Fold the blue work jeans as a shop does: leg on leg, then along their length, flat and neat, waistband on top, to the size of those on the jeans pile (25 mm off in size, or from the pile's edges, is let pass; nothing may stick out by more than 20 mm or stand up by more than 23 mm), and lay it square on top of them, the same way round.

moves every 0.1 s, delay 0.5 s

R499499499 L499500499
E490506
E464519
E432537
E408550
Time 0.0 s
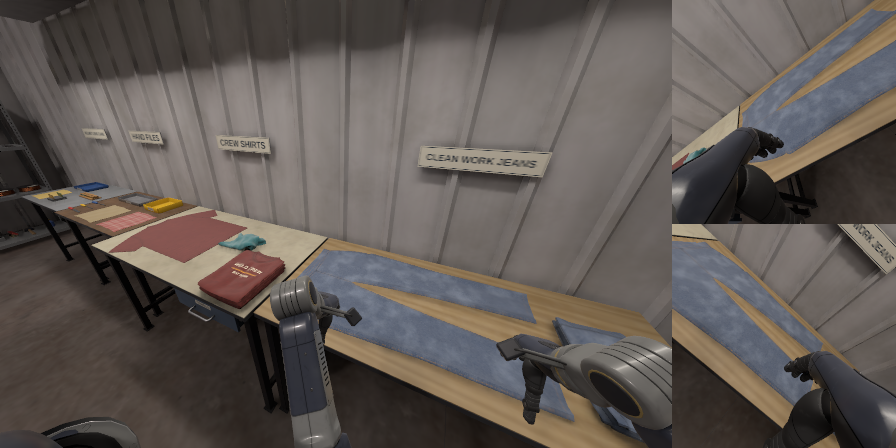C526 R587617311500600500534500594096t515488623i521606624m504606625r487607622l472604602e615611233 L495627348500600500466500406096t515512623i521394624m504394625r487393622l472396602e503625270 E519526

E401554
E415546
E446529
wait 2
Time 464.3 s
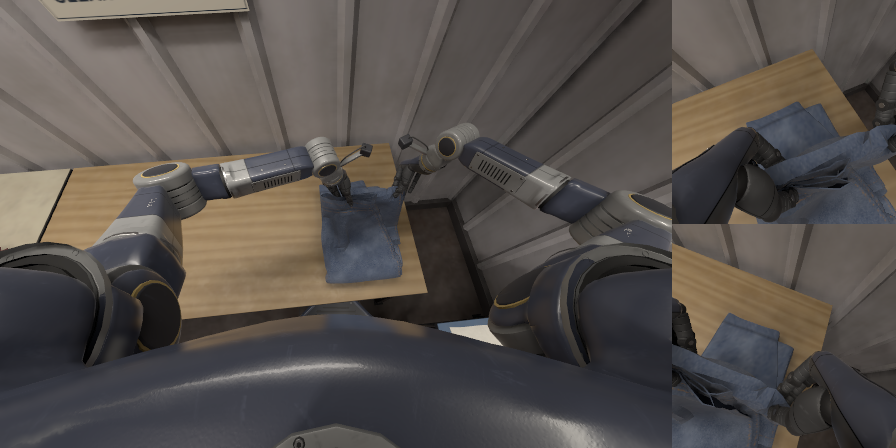C566 R548652340471585456496545589004t519533626i522553626m504553627r487547622l472549610e613581279 L511655336536585463513456411011t514473625i523447626m503447627r488453622l472412609e421592304 E500566

R500499483 L500498484e498502497 B516501500
R500499483 L500499483e498502497 B516501500
R500500484 L500499484e498503498 B515501500
R500500485 L500499485e498503498 B514501500
R500499485 L500499485e499502498 B513501500
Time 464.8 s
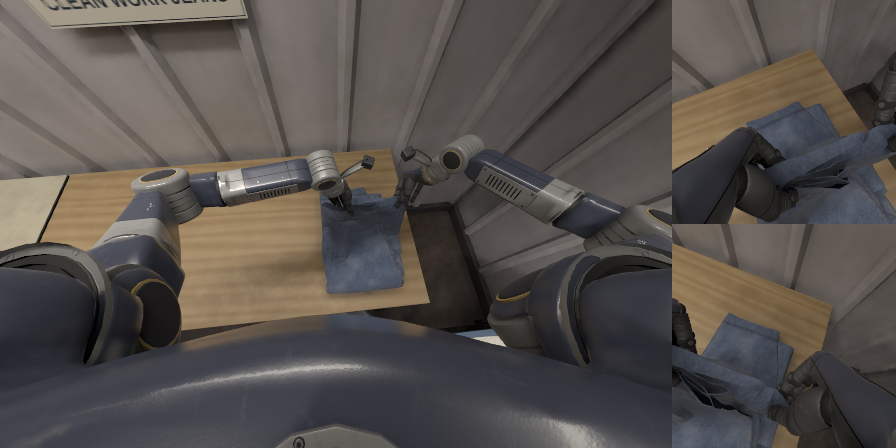C566 R549652332471585456496545589004t519533626i522553626m504553627r487547622l472549610e617581273 L512655327536585463513455411011t514473625i523447626m503447627r488453621l472413609e420594303 E500566

R500499485 L500498486 B513501500
R500499487 L500498487 B512501500
R500499488 L499499488 B511501500
R500499489 L499499489 B510500500
R500499490 L499499491 B509500500
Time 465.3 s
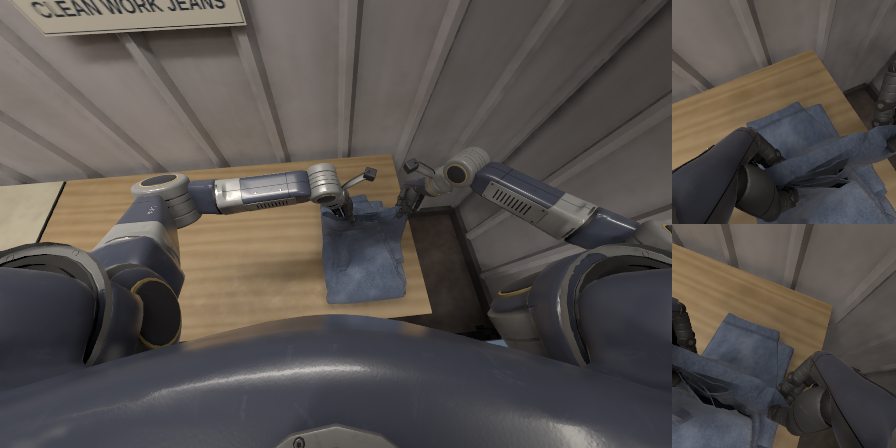C566 R549652324471585456496545589004t519533626i522553626m504553627r487547622l472549610e619581266 L512655319536585463513455411011t514473625i523447626m503447627r488453621l472413609e419595301 E500566

R500499491 L500498492 B508501500
R499499493 L500498493 B506501500
R498499494 L499499494 B505500500
R499499494 L498499494 B504500500
hold
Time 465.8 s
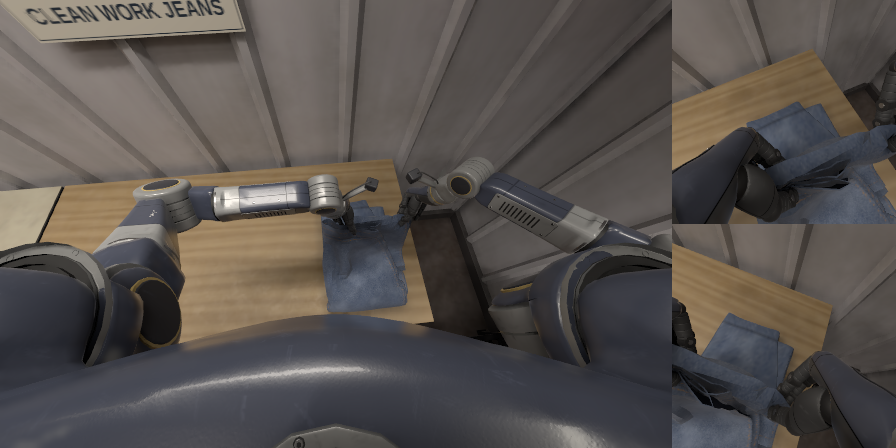C566 R550652318471585456496545589004t519534626i522553626m504553627r487547622l472549610e621581261 L513655313536585462513455411011t514473625i523447626m503447627r488453621l472413609e419597300 E500566

R500500498
hold
hold
hold
L499499499
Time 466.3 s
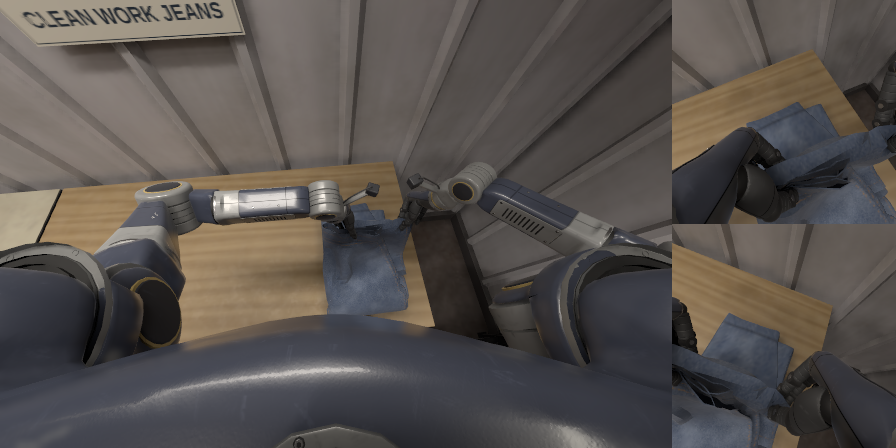C566 R550652315471585456496545589004t519534626i522553626m504553627r487547622l472549610e621581259 L513655310536585462513455411011t514473625i523447626m503447627r488453621l472412609e419598299 E500566

hold
hold
hold
hold
hold
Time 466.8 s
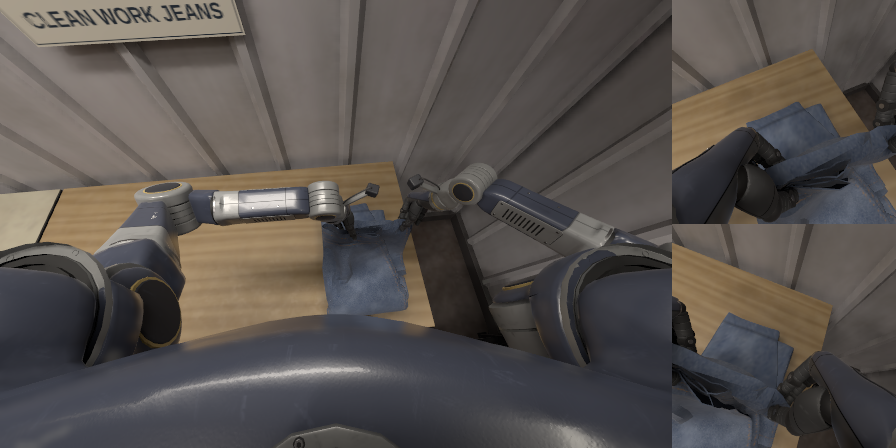C566 R550652315471585456496545589004t519534626i522553626m504553627r487547622l472549610e621581259 L513655311536585462513455411011t514473625i523447626m503447627r488453621l472412609e419598299 E500566

Re500502501 Le500502501
R499498499e501503502 Le500504502
R499498499e501504502 Le500505503
Re502506502 Le500506504
Re502507502 L499498499e500508504
Re502508502 Le500510504
Re502508502 Le500510505
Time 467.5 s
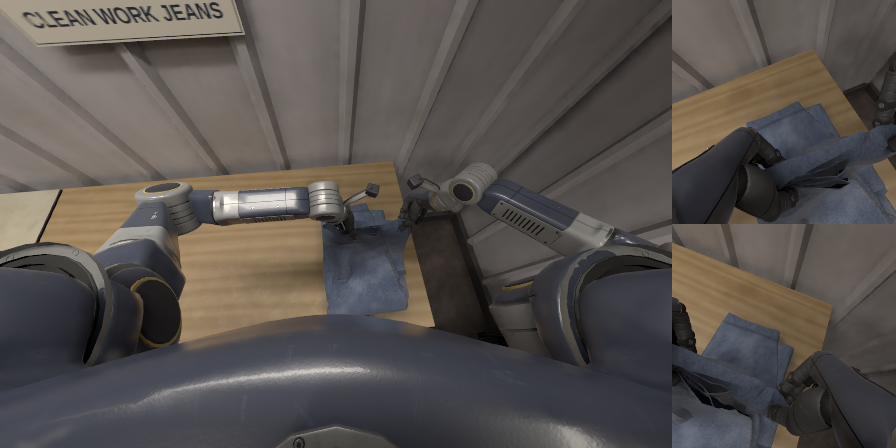C566 R550650315471585456496545589004t519534626i522553626m504553627r487547622l472549610e621580259 L513653310536585462513455411011t514473625i523447626m503447627r488453621l472412609e419598299 E500566

Re502509502 L499498499e501511506
Re502510503 Le501512506
Re502510503 Le501512506
Re502510503 Le501512506
Re502510503 Le502512506
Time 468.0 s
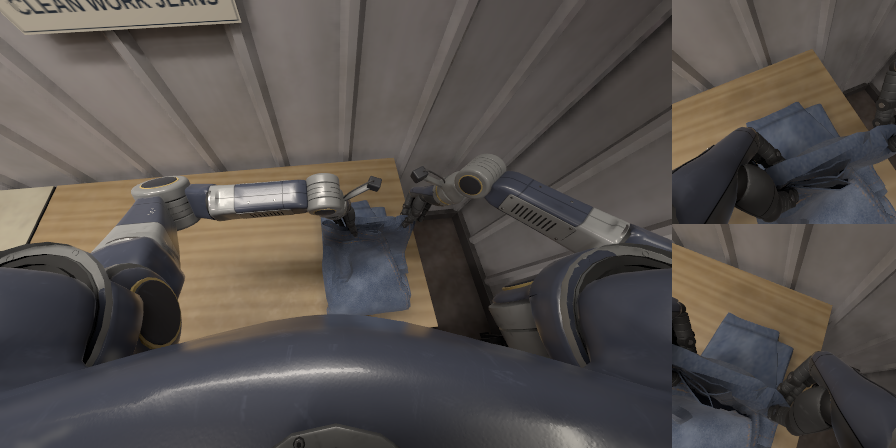C566 R550643315471585456496545589004t519534626i522553626m504553627r487547622l472549610e622577259 L513647311536585463513455411011t514473625i523447626m503447627r488453621l472412609e419596301 E500566

Re502511503 Le502512506
Re501511503 Le502512506
Re501511503 Le502511506
Re501510503 Le502511506
Re501509503 Le502510505
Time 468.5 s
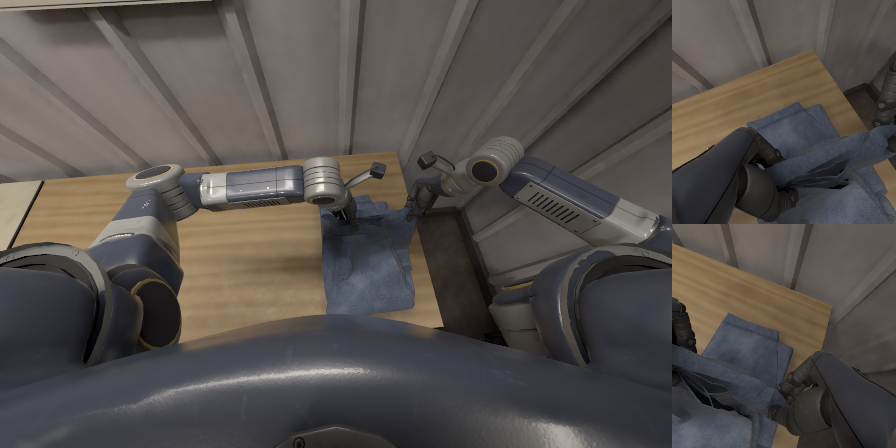C566 R550631315471585456496545589004t519534626i522553626m504553627r487547622l472549610e624571260 L513634311536585463513456411011t514473625i523447626m503447627r488453621l472413609e420590304 E500566

Re500508503 Le502508504
R499500499e500507503 L499499499e502506504
Re500506502 Le501506503
Re500505502 Le501505502
hold
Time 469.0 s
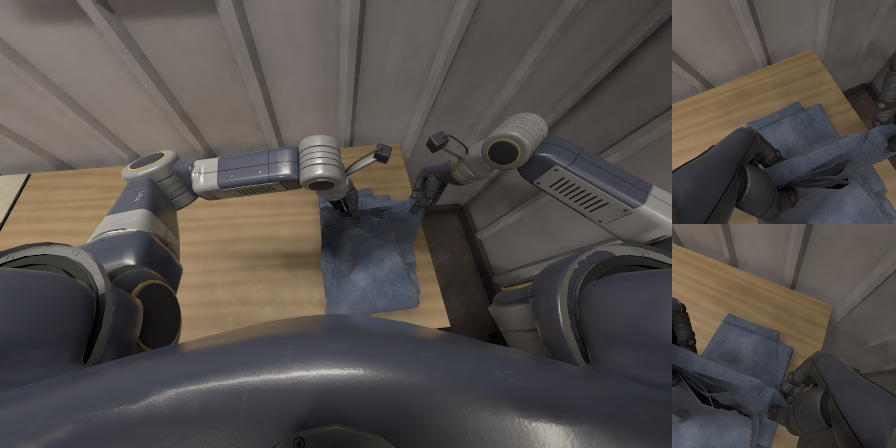C566 R550620315471585456496545589004t519534626i522553626m504553627r487547622l472549610e625565261 L513623311536585463513455411011t514473625i523447626m503447627r488453621l472412609e421586308 E500566

L499500499
hold
hold
hold
hold
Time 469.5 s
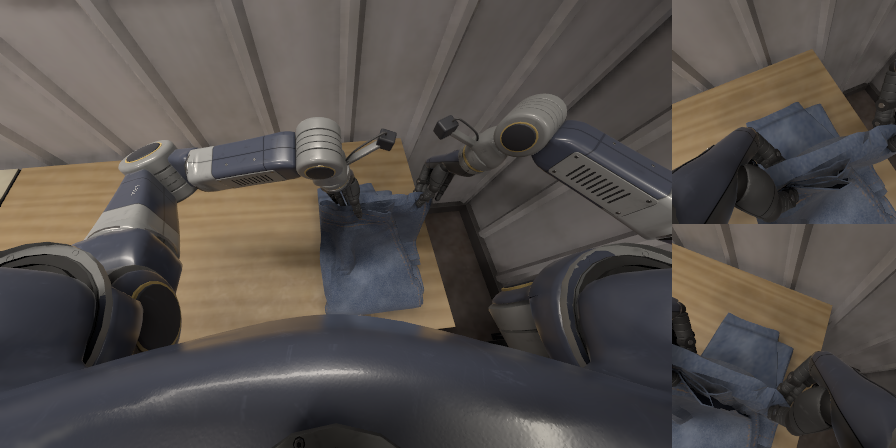C566 R550615315471585456496545589004t519533626i522553626m504553627r487547622l472549610e625563261 L513618311536585462513455411011t514473625i523447626m503447627r488453621l472412609e422583309 E500566

hold
R499501500 L498500500
R499503502 L498502502
R498506504499500500500 L498504504499500500500
R498507505498500500500 L498506505498500500500
R498508506 L498507506498500499500
R498509507498500499500 L498508507498500499500
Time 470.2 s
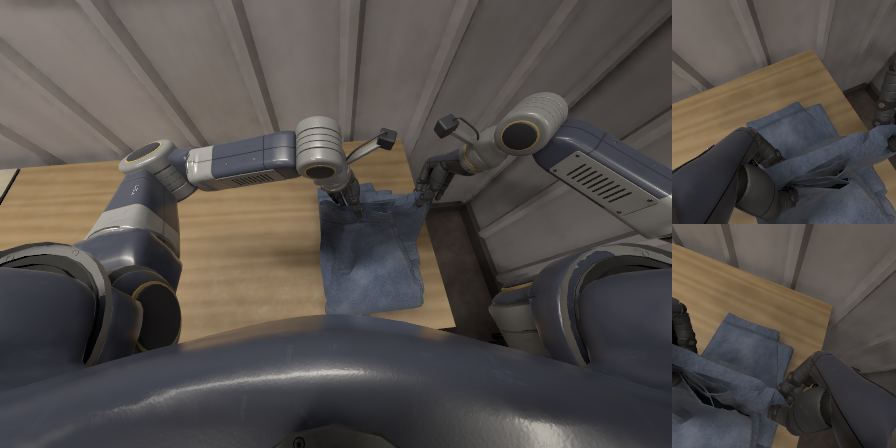C566 R550615315471585456496545589004t519533626i522553626m504553627r487547622l472549610e625563261 L513618311536585462513455411011t514473625i523447626m503447627r488453621l472412609e422583309 E500566

R498509507 L497508507
R498509507498500500500 L497508507498500500500
R498509507498500500500 L498508507498500500500
R498510507498500499500 L498508507498500499500
R498510507498501499500 L498508507498499499500
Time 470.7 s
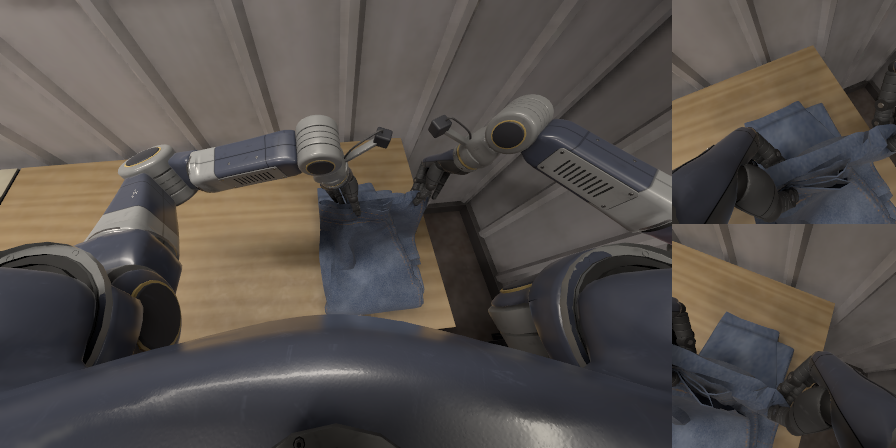C566 R549620319472584453496548588004t519533626i522553626m504553627r487547622l472549610e623565266 L512622314537584460513452413011t514473625i522447626m503447627r488453621l472412609e421585308 E500566

R498509507498501500500 L498508507498499499500
R498509507498500500500 L498508507498500500500
R498509507498500500500 L498509507497500500500
R499509507498500499500 L498509506497500499500
R499510507497500499500 L498508507497500499500
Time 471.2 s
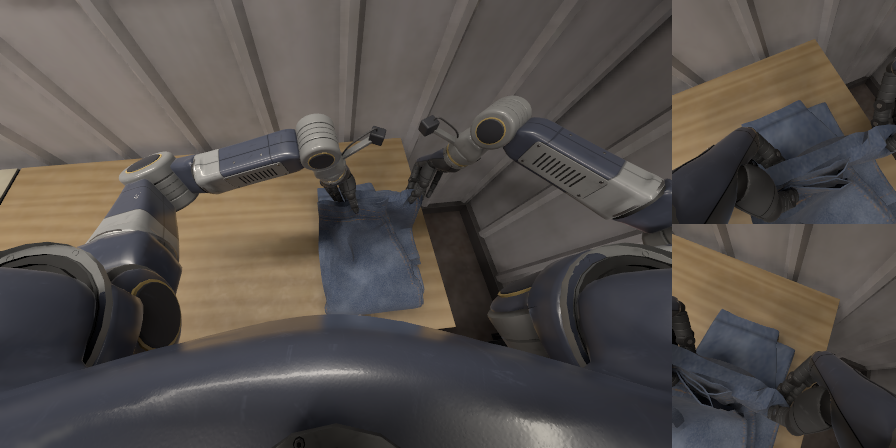C566 R549625323472582450497551586004t519533626i522553626m504553627r487547622l472549610e621568271 L512627319537582456513449415011t514473625i522447626m503448626r488453621l472412609e420588306 E500566

R498510506497500500500e494501513 L498508507497500500500m501508496e500500502
R498509506497500500500 L498509507497500500500
R499508507497500499500 L498508507497500499500
R499509507497500499500 L499508507497500499500
R498510507497500499500 L498509507497500500500
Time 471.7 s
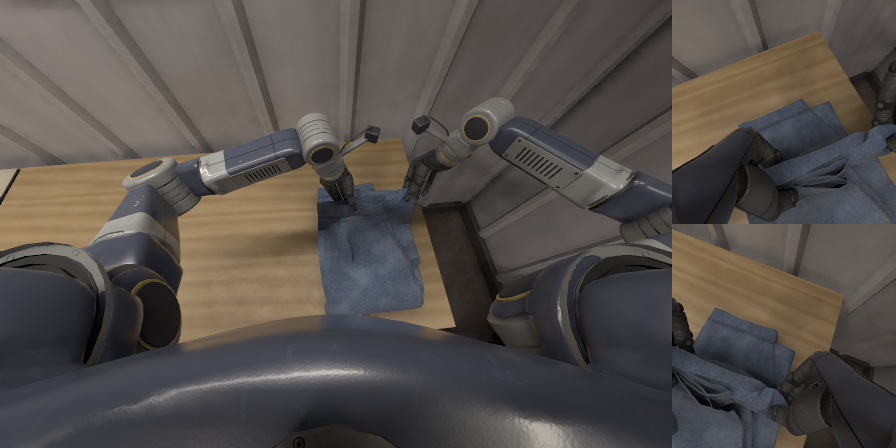C566 R549631328472579446497555583004t519533626i522553626m504552627r487547622l472549610e618570276 L511633323538579452512444418011t514473625i522447626m503448626r488453621l472412609e420590305 E500566

R498510507497500500500 L498509507497500500500
R499509508497500500500 L498508508497499499500
R499508508497500499500 L499507508497500499500
R498508508497500499500 L498508508497500500500
R498509508497500500500 L498508508497500500500
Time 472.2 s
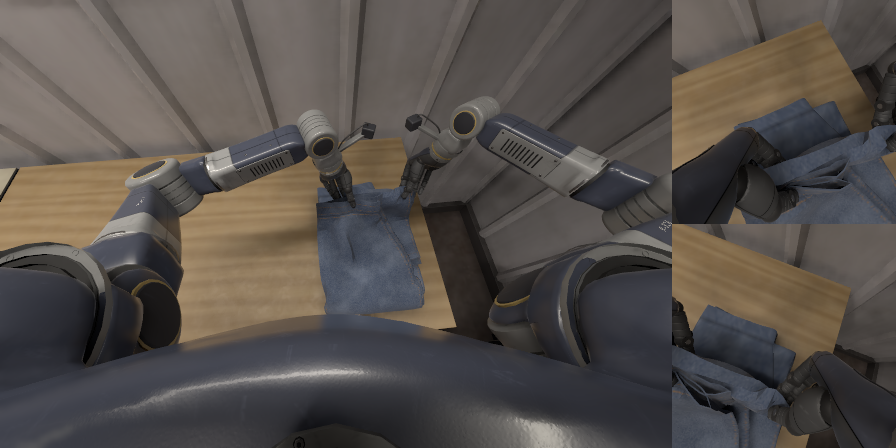C566 R548635332473576441497561579004t519533626i522553626m504552627r487547622l472549610e615571282 L511637327538576447512439422011t514473625i522447626m503448626r488453621l472412609e421590305 E500566

R498508508497500500500 L499507508497500499500
R499508509497500499500 L498507509497499499500
R499508509497500499500 L498507509497499500500
R498507509497500500500 L498507509497500500500i497513495
R498507508497500500500 L498506509498500500500
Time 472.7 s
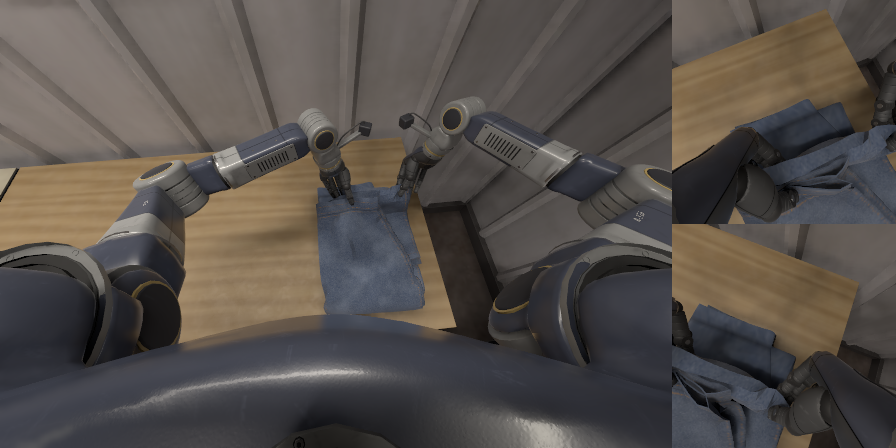C566 R548641337473572436497566575004t518533626i522553626m504552627r487547622l472549610e610574288 L510642332538572442512434426011t514473625i522447626m503448626r488453621l472412609e423592305 E500566

R499506507498500499500 L498505507498500499500e505496504
R499504505498500499500 L499503505i500514495e504496503
R499502503 L499502504499500500500
R499501501 L498501502
R499500500 Lm501508497
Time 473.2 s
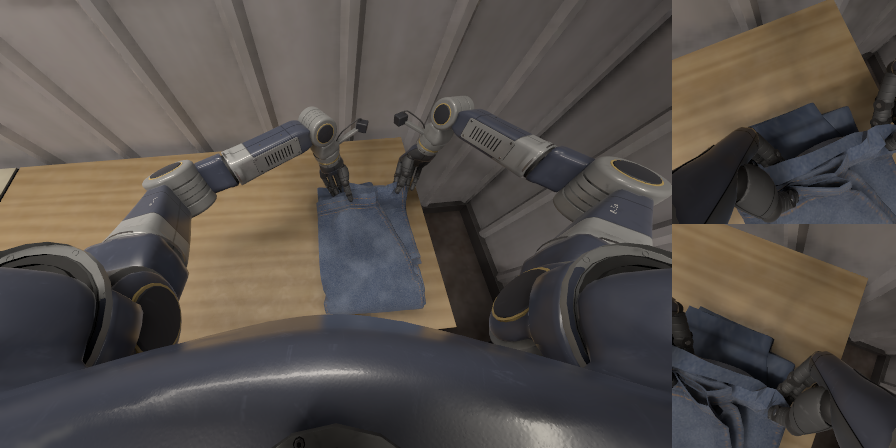C566 R547645342473568432498570571004t518533626i522553626m504552627r487547622l472549610e604576294 L510646337539568438512430430011t513473625i520447626m503448626r488453621l472412609e426592306 E500566

Lt503477494
hold
Lm501509496
Lt503476493i497513495
hold
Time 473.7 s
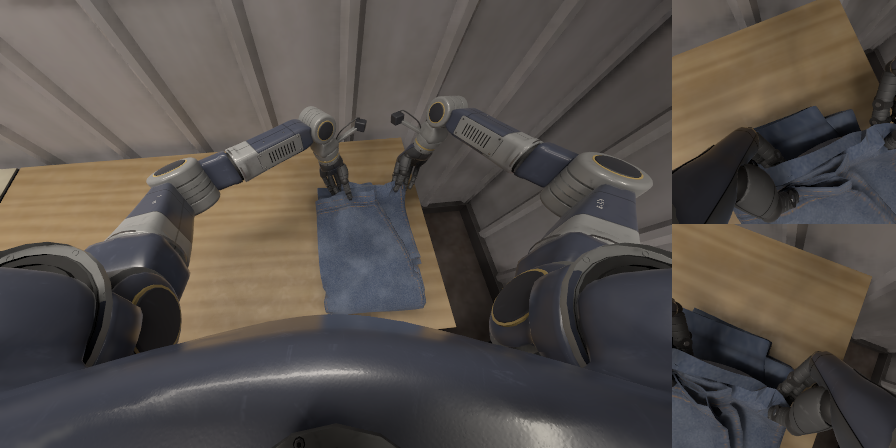C566 R547647345474567431498572570004t518533626i522553626m504552626r487547622l472549610e602577296 L510648339539567436511428431011t514474625i523449626m503449627r488453621l472412609e428592307 E500566

R499500500 L500499500
R499500501499500500500 L500499501
R499500502 L499499502
R500500503 L499499503499499500500
R500501503499500500500 L499500504
R499501503 L499500504
R499501504499500500500 L499500504499500499500
R499501504 L499499504
R499501504 L499499504
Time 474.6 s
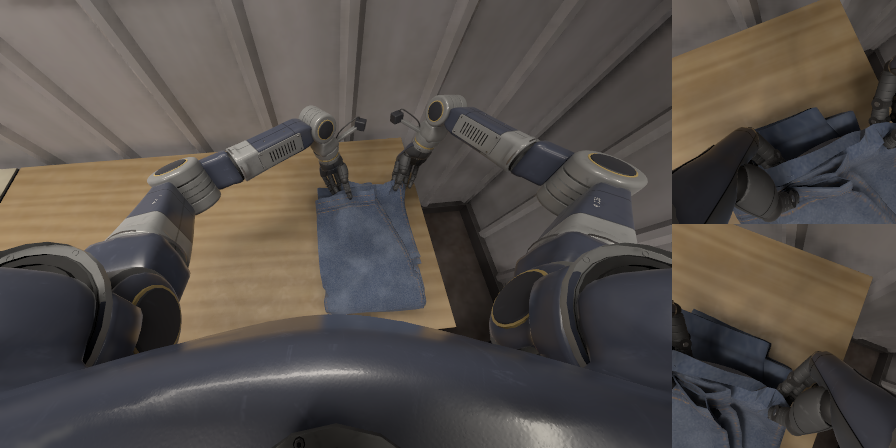C566 R547647346474566430498572569004t518533626i522553626m504552626r487547622l472549610e601577297 L510648340539566436511428432011t514474625i522449626m503449627r488453621l472412609e429591307 E500566

R499501504499500500500 L499500505500500500500
R499501504 L499500505499500500500
R499500505499500500500 L499499504
R499500504 L499499504
R499501504499500499500 L499500504
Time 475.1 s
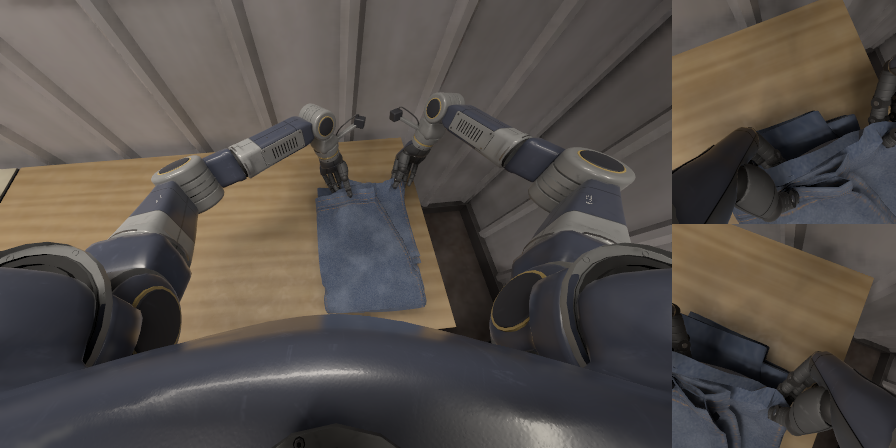C566 R547648348474565429498573568004t518533626i522553626m504552626r487547622l472549610e598577299 L510649342539565435511426433011t514474625i522448626m503449627r488453621l472412609e430591308 E500566

R499501504 L499500504499499499500
R499500504 L499499504
R499500504499500500500 L500499504499500500500
R500501503 L500499504
R500501502 L499499503
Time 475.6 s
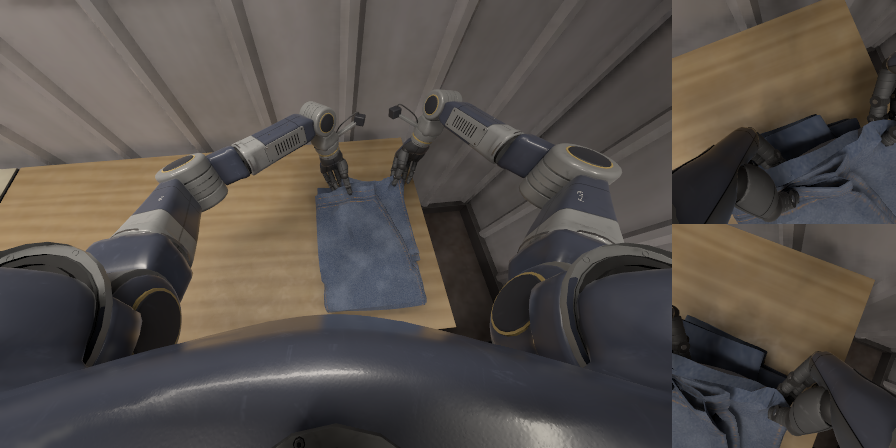C566 R547649352474563427498575566004t518533626i522553626m504552626r487547622l472549610e594578302 L510650344539564434511426434011t514474625i522449626m503449627r488453621l472413609e432591308 E500566

R499500501
R499499500 L499499500
hold
hold
hold
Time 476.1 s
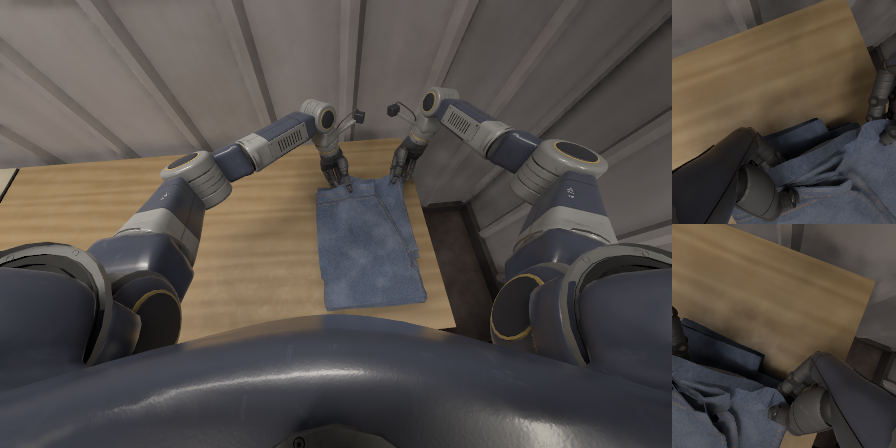C566 R547650354474563426498576565004t518533626i522553626m504552626r487547622l472549610e591578304 L510650346539563433511424435011t514474625i522449626m503449627r488453621l472413609e434590309 E500566

hold
R500499500 L499499500
R500500501 L500500501
R500500502 L500500503
R500501503 L500501504
R500501504 L500501504
R500501504 L500501504
R500501504 L500501504
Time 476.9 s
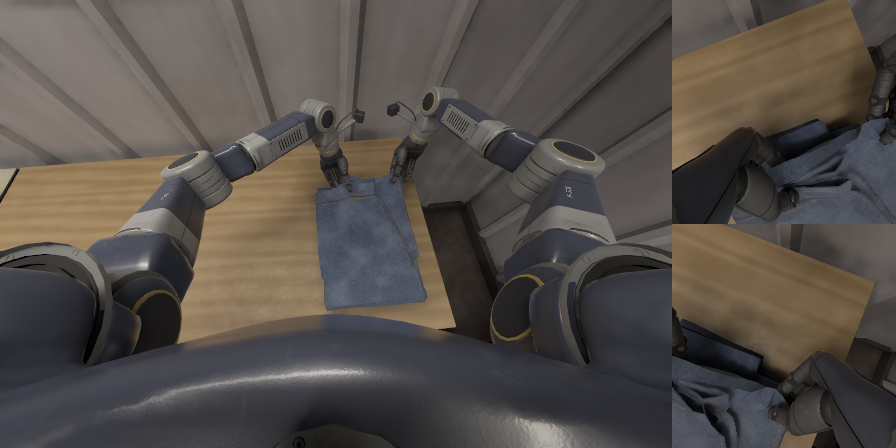C566 R547650355474563427498576565004t518533626i522553626m504552626r487547622l472549610e590578304 L510650347539563433511424435011t514474625i522449626m503449627r488453621l472412609e435590309 E500566

R500501503 L500501504
R500500502 L500500503
R500500502 L500499502
hold
hold
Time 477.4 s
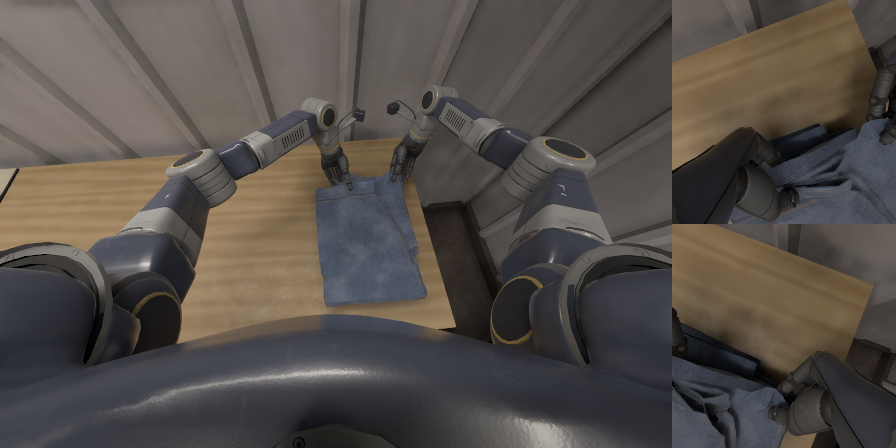C566 R547651357474563426498576565004t518533626i522553626m504552626r487547622l472549610e587578306 L511651349540563433511424435011t514474625i522449626m503449627r488453621l472412609e437589310 E500566

hold
hold
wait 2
R500498499t498519494i499492497m500498498r499504501l499504500 Lt503480495i498508497m501503498r499496501l500501500
Rt497502497i499507500m499511499r499517502l498516501 Lt502494498i499492501m500489500r499483502l500502500
Rt497486498i499520499m500519500r498529502l499523501 Lt501507499i500479500m500479499r498471502l499503500
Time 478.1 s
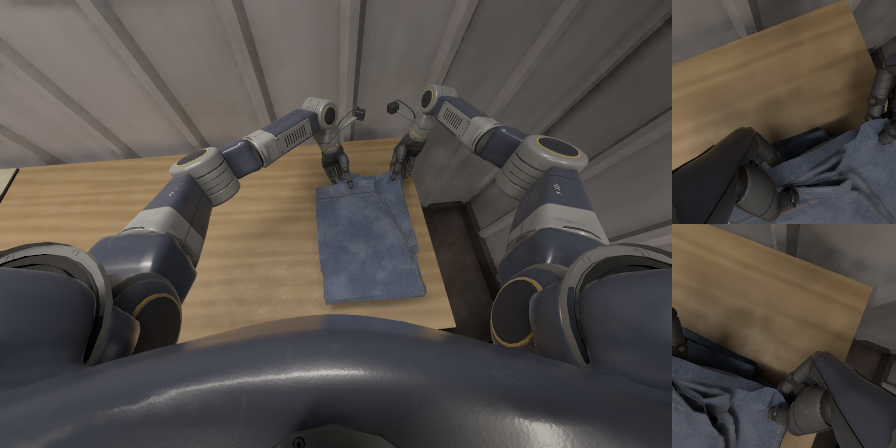C566 R548652358474563427498576565004t518533626i522553626m504552626r487547622l472549610e586578306 L511652350540563433511425435011t514474625i522448626m503449627r488453621l472413609e438589310 E500566

Rt497481499i499522499m500521500r501521500l501523500 Lt502510499i499476499m500478498r500477499l500506500
Rt499483500i500518499m500515500r502509498 Lt501512500i499480497m501485499r501489499
Rt500492500i500508499m500507499r501506498l502508499 Lt500506500i499486496m501492500r501494499
Rt500498500i500502500l501504499 Lt500501500m500497500
Li500498499
Rt500501500 Li500504502
Li500505502
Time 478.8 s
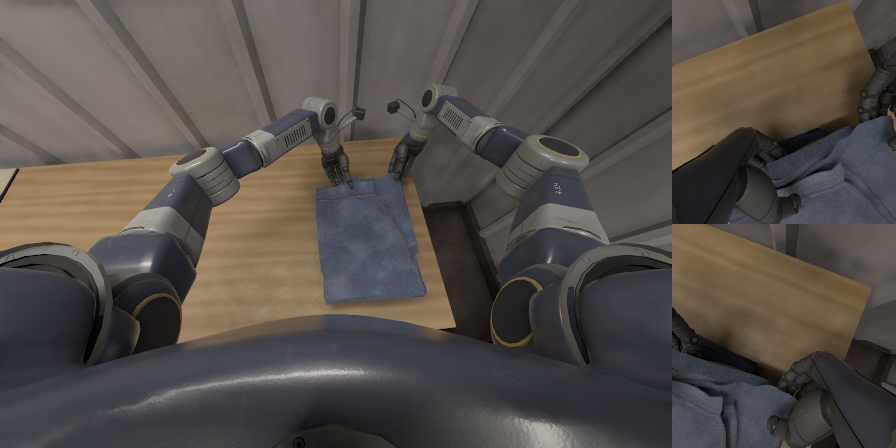C566 R548652358474563427498576565044t515517624i521576626m504576626r487574623l472576610e586578306 L511652350540563433511425435044t515483624i521424626m504425625r487425622l472419610e438589310 E500566

Li500505501
hold
hold
Li501502500
hold
